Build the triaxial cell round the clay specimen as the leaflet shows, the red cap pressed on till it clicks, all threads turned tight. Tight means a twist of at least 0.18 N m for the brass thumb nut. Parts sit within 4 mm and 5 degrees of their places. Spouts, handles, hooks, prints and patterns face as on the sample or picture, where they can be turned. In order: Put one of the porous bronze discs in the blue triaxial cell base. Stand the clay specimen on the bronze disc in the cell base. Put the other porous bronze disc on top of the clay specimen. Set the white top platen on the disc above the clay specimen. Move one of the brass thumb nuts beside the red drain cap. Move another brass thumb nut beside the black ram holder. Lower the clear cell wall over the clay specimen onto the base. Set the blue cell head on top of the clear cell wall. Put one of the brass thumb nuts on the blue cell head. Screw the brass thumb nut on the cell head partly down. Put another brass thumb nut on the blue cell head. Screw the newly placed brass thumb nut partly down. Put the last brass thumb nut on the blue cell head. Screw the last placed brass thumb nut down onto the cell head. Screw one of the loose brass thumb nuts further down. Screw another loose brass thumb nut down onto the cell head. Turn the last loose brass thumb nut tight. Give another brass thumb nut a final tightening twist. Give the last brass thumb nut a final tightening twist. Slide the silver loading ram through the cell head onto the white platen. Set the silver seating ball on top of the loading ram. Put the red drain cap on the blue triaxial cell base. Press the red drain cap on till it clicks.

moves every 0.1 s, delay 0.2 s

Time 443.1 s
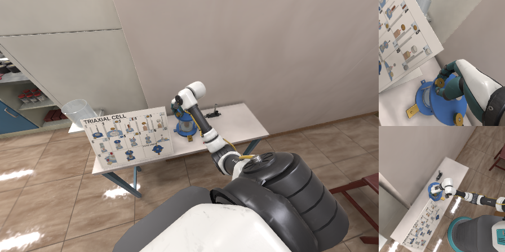C550 R484631382500600500431500572023t515528625i524565625m506566625r490543556l478542551e535622305 E465550

R500499499500551499500t500496500i500506500m500506500
R499498499500547499500i500506500m500507500
R499498499500532499500t500496500i500503500m500503500
R498497499500511499500t500498500r500500503l500500503
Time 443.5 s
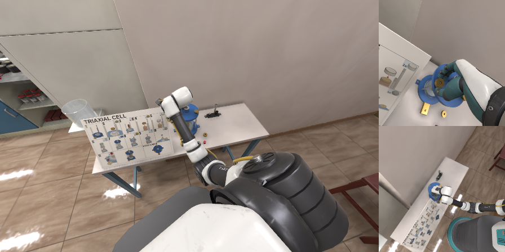C550 R485631382500600500490500600026t514526624i523568625m506568625r490543556l478542551e516625297 E465550

R499498500500480499500r500499504l501498505
R500498500500455500500m500499500r500496505l501497505
R501498499501443500500r500498505l501498504
R501498498501441501500r500500504l500500503
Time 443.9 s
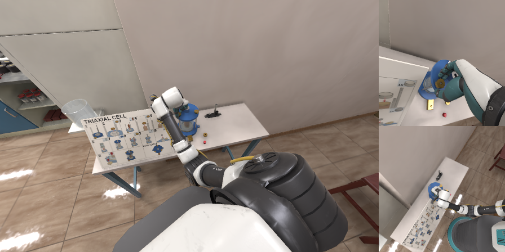C550 R484631382500600499510501600033t514523625i523571625m506571625r490543559l478541554e511623296 E465550

R499498498500441501500t501501500r500501503l500500502
R499498498500441500500r500500502l500500502
R499497498500441500500r500500502
R499497498500438501500t500502500i500499500m500499500r500499502
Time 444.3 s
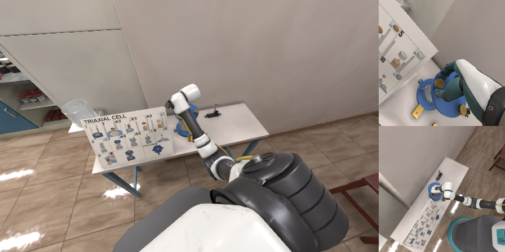C550 R484631382501600500439500580033t514523625i523571625m506570625r490541564l478540558e531623303 E465550

R499497499499437501500t500506500i500495500m500495500
R499498499500437501500
R499497499500464502500t500501500i500498500m500498500
R499497498500510502500t500509498i500496499m500497499r500500499l501500499
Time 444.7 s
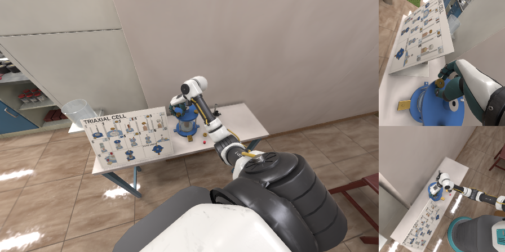C550 R484631382501600500401501513029t515525625i523569625m506569625r490540566l478539559e539613316 E465550

R500498498500547500500t501517495i499493498m500494497r500500497l501500497
R500498497500561500500t501520494i499492498m499493497
R499497497500562501500i499491498m499493498r500500497
R498497498501560501500t504516495m500494498r500500497l500500498
